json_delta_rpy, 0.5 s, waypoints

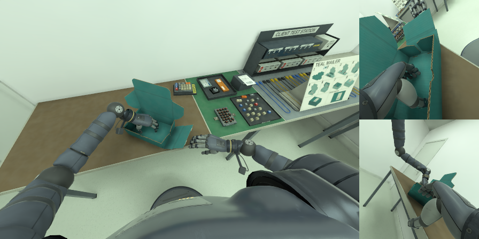R 318 -166 855, 29 62 -73, 30 66 68, 79, tips 15 0 125, 21 94 126, 4 94 125, -13 95 122, -28 94 108. L 512 64 819, 1 -1 -100, 11 99 -1, 69, tips 14 -3 124, 21 -88 126, 4 -88 125, -13 -89 121, -28 -90 108. Base. Head -15 54. Camera 115 -20 1427, 57 -15 -81, -26 -97 0

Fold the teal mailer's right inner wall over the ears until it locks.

{"right": {"position": {"x": 47.5, "y": 58.1, "z": 24.1}, "rotation": {"roll": -1.9, "pitch": 1.6, "yaw": -1.5}, "grip": 0.82, "thumb": {"thumb_x": 0.1, "thumb_y": 0.3, "thumb_z": -0.7}, "index": {"index_x": 0.0, "index_y": -0.2, "index_z": -0.5}, "middle": {"middle_x": 0.0, "middle_y": -0.2, "middle_z": 0.0}, "ring": {"ring_x": -0.1, "ring_y": -0.1, "ring_z": -0.8}, "little": {"little_x": -0.4, "little_y": 1.6, "little_z": -0.2}}, "left": {"position": {"x": -0.1, "y": 1.9, "z": -14.9}, "rotation": {"roll": 0.3, "pitch": 0.7, "yaw": -0.1}, "grip": 0.71, "thumb": {"thumb_x": 1.1, "thumb_y": -2.7, "thumb_z": -0.1}, "index": {"index_x": 0.1, "index_y": -1.0, "index_z": 0.2}, "middle": {"middle_x": 0.1, "middle_y": -1.9, "middle_z": 1.0}, "ring": {"ring_x": 0.0, "ring_y": -0.3, "ring_z": -0.1}, "little": {"little_x": 0.0, "little_y": -0.7, "little_z": 0.4}}, "base": {"forward": 0.1, "left": 0.0, "turn_left": 0.0}}
